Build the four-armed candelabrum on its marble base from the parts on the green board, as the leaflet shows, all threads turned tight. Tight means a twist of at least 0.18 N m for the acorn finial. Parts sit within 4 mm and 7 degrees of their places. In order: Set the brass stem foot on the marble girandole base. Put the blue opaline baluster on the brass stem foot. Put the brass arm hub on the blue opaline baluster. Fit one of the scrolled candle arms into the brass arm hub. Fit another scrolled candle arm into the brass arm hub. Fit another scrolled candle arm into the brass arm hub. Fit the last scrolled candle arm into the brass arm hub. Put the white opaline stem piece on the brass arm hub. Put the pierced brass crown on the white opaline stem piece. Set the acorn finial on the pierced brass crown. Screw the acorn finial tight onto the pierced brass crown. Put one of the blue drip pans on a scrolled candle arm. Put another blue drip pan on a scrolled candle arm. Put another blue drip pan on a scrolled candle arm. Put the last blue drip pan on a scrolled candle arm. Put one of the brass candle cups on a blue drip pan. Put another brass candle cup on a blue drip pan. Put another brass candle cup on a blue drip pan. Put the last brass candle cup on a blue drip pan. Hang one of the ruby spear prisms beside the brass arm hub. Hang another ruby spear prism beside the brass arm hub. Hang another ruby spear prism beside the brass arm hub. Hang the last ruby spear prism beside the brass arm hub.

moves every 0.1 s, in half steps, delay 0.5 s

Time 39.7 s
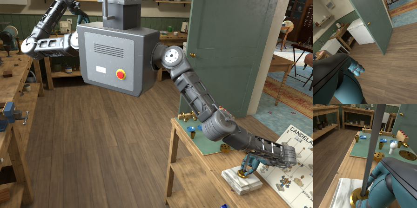C527 R621697466458591494487500599016t515525624i515566626m507545563r490543556e568618440 L387573638499600500456500410096t515512623i521394624m504394625r487393622e338590570

hold
Rr500499501
R514496503
R537490507
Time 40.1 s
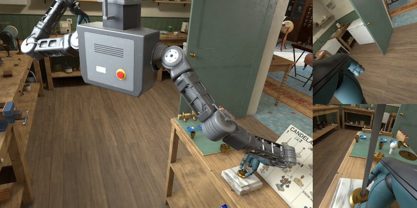C527 R621697466458591494487500599025t516519624i515574626m507544570r490541563e568618440 L387573638499600500456500410096t515512623i521394624m504394625r487393622e338590570

R553472526500504496500
R558454550499508487500
R554442567500512483500
R553436576501512480500
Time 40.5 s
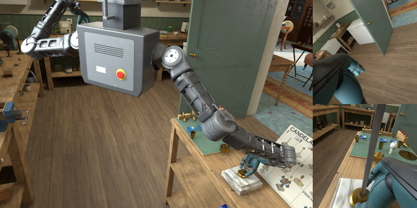C527 R621697466458591494487500599024t516520624i515574626m507543574r490540566e568618440 L387573638499600500456500410096t515512623i521394624m504394625r487393622e338590570

R554434578503514480500
R554434578503514480500
R554434578501514480500e517486504
R555432580501514480500e523482508
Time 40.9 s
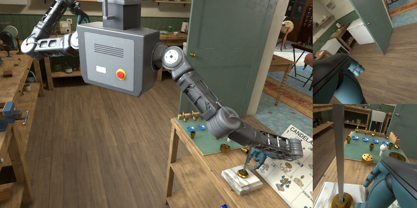C527 R632690474463593496490501600024t516520624i515574626m507543574r490540566e573617444 L387573638499600500456500410096t515512623i521394624m504394625r487393622e338590570

R554434578501514480500e524484512
R554436578501514480500
R551438575499512481500
R549440571499512481500
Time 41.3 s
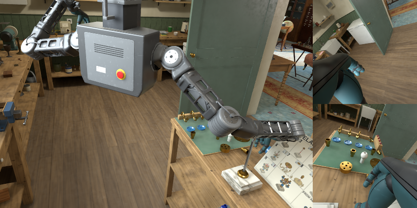C527 R644677490476597500500501600024t516520624i515574626m507543574r490540566e574616443 L387573638499600500456500410096t515512623i521394624m504394625r487393622e338590570

R540452558499510486500
R529464542500508489500
R516480524500504494500
R506492510
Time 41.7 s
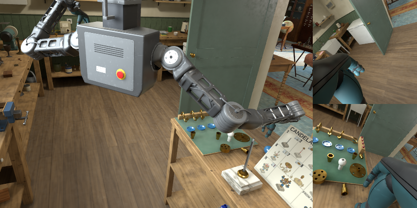C527 R656663506489599501510500599024t516520624i515574626m507543574r490540566e579612446 L387573638499600500456500410096t515512623i521394624m504394625r487393622e338590569

hold
hold
hold
hold
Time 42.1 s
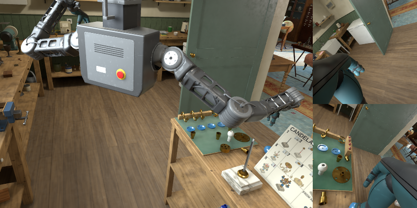C527 R664654517499600500517500599024t516520624i515574626m507543574r490540566e585608450 L387573638499600500456500410096t515512623i521394624m504394625r487393622e338590569

R499500498
R501500497
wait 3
Rt499499500i500502500m500500501
Rt499492501i501510501m499500513
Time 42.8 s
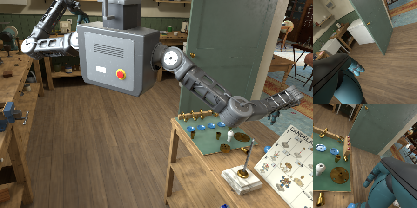C527 R664653518499600500517500599024t516520624i515574626m507543574r490540566e586608450 L387573638499600500456500410096t515512623i521394624m504394625r487393622e338590569

Rt499480501i504518501m498516536
Rt500473499i505526499m499547547
Rt501477498i506521498m501559535
Ri505512497m502541513
Rm501522501
hold
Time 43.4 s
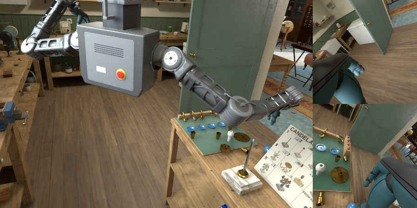C527 R664653517499600500517500599027t515518625i515577626m506543578r490540566e586608450 L387573638499600500456500410096t515512623i521394624m504394625r487393622e338590569

hold
hold
hold
hold
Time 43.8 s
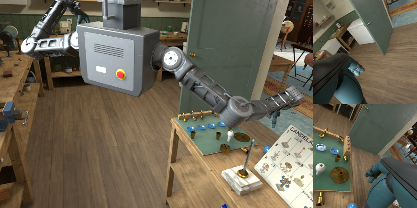C527 R664653517499600500517500599096t515489624i522603625m506598626r490540566e586608450 L387573638499600500456500410096t515512623i521394624m504394625r487393622e338590569

R500508517504514500500t499515502i500492500m500490500
R503518535511530502500t499517502i500491500m500488500e489516498
R504532554518544502500t500514501i500491500m500489500
R509542561522554500500t500501499i501496499m500494500
R511558556523560499500t500503500i501500500
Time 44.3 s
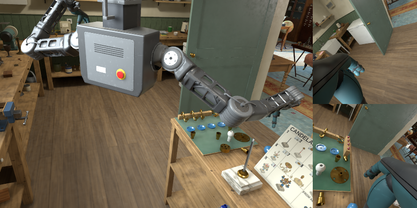C527 R664653517499600500517500599096t516488623i523601626m506606625r490540566e586608450 L387573638499600500456500410096t515512623i521394624m504394625r487393622e338590569

R514570542525562497500t500502500i500498500m500496500
R515580516525564492500t500501500i500501500m500499500
R516584492525564488500t500506500i500496500m500497500r500500499
R516584470523564487500t500501500i500497500m500497500r500501500
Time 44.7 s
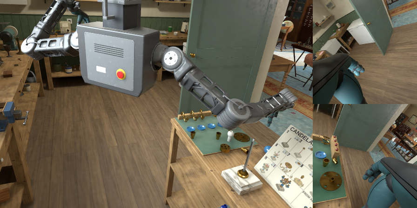C527 R665658526499600509539492592073t515505625i523592626m506594625r490540566e584611451 L387573638499600500456500410096t515512623i521394624m504394625r487393622e338590569

R517578461522564485500i500501500m500499500r500500501
R517572457519560484500t500508500i500497500m500495500r500500499
R513568461515556483500t500499500i500499500m500499500r500499500
R511556468508544486500t500504500i500498500m500496500r500500499
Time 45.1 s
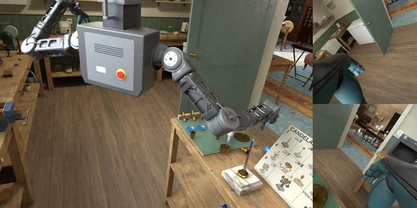C527 R669672533509597524574477563070t515506625i524591626m506590625r490540566e576622452 L387573638499600500456500410096t515512623i521394624m504394625r487393622e338590569

R505542479505532490500t500495500m500501500r500500501
R503522486502518495500
hold
hold
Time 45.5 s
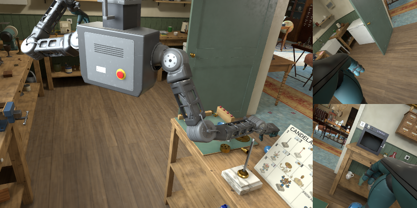C527 R673688525530591530590463522061t515511625i524588626m506586626r490540565e558640463 L387573638499600500456500410096t515512623i521394624m504394625r487393622e338590569

R502500499
R503504501
R510522505497498499500
R521542509496494500500
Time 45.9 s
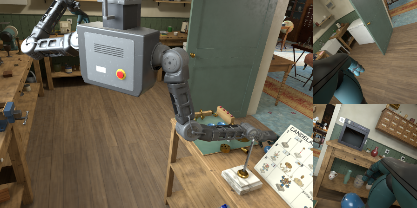C527 R674695521541587526590457503064t515508625i524587626m506587626r490540566e548649480 L387573638499600500456500410096t515512623i521394624m504394625r487393622e338590569

R526554511496492500500
R528552511496494500500
R521544509
R514532509
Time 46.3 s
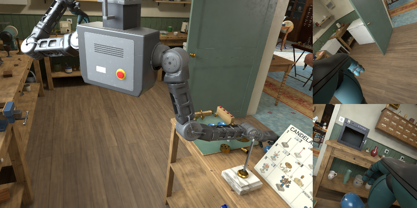C527 R674696522541588526590457503065t515507625i524587626m506587626r490540566e548649481 L387573638499600500456500410096t515512623i521394624m504394625r487393622e338590569

R508518503
R503508501
hold
hold
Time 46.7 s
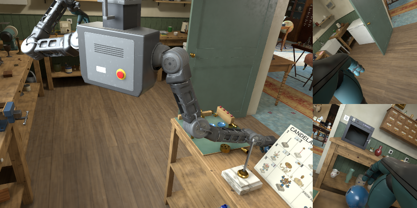C527 R679706524540588525590457509065t515507625i524587626m506587626r490540566e556646482 L387573638499600500456500410096t515512623i521394624m504394625r487393622e338590569

R496510501501498497500t499503500i500497500m500495500
R493514503
Rt500503500i500497500m500495500
Rt500503500i500496500m500495500
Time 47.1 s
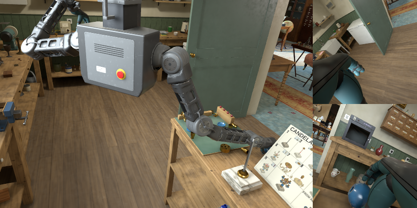C527 R681709525540588525590457509065t516507625i524587626m506587626r490540566e560645484 L387573638499600500456500410096t515512623i521394624m504394625r487393622e338590569

Rt500503500m500495500
Rt500504500i500496500m500495500
Rt500504500i500495500m500494500
Rt500498500i500495500m500495500
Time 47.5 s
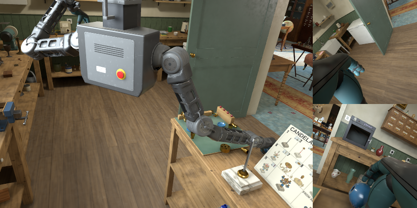C527 R681709525540588526590457509058t515510625i524584626m506583626r490540566e561645483 L387573638499600500456500410096t515512623i521394624m504394625r487393622e338590569

Ri500494499m500500499
R497504499t500501500i500499499m500499499
R496504500t501509499i500497499m500496498r500500499
R497502499t501517498i499493499m500491498r500500497
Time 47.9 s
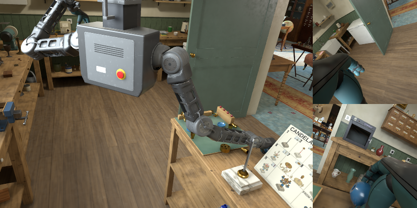C527 R681709525540588526590457509049t515515624i524580626m506577626r490540566e560645484 L387573638499600500456500410096t515512623i521394624m504394625r487393622e338590569

Rt501521497i499489499m500489498
Rr500500497
Rt501520496i499489498m500489497r500500497
Rr500500497
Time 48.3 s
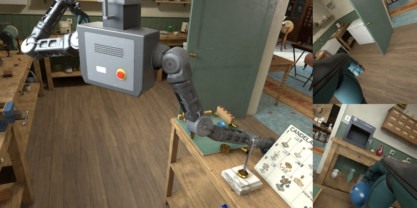C527 R681709525540588526589456509047t515514624i524577625m506576625r490540566e560645484 L387573638499600500456500410096t515512623i521394624m504394625r487393622e338590569

Rr500500497
R498496501
R499474503r500501497
R498450511496498501500
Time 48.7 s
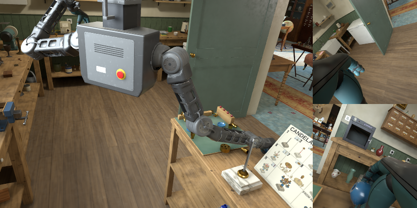C527 R680710525540588526589456509044t515517624i524576626m506575625r490540563e560645484 L387573638499600500456500410096t515512623i521394624m504394625r487393622e338590569

R488446547477492502500
R473456584457484504500r500501499
R451452584442482505500
R438438546434484507500
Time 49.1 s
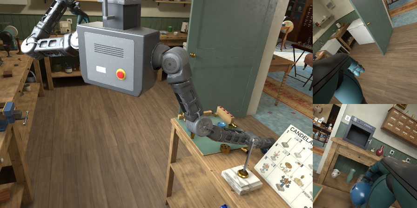C527 R680709525540588526589456509044t515516624i524575625m506575625r490540559e560645484 L387573638499600500456500410096t515512623i521394624m504394625r487393622e338590569

R434430489431486505500t502520496r500501499
R437430449432488503500
R439434427432492501500
R442436422434496500500
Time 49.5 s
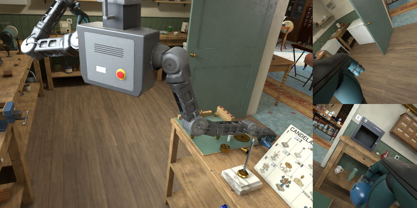C527 R676700536537592510589462525044t515516624i524575625m506574625r490542557e556647489 L387573638499600500456500410096t515512623i521394624m504394625r487393622e338590569

R442438422435500499500
R443438419437504497500
R443440419438508494500
R443440419441510491500
